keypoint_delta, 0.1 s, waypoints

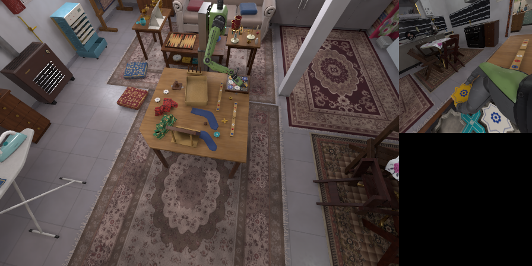R 477 1406 1414, 70 70 15, 23 -1 -97, 32, tips 15 15 124, 15 80 125, 6 45 62, -11 43 56. Base. Camera 1482, -2 87 49, 100 3 0

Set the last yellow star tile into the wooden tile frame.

R501514494503502482494502512t502518497i501482497m500499501r500500500 B500500500
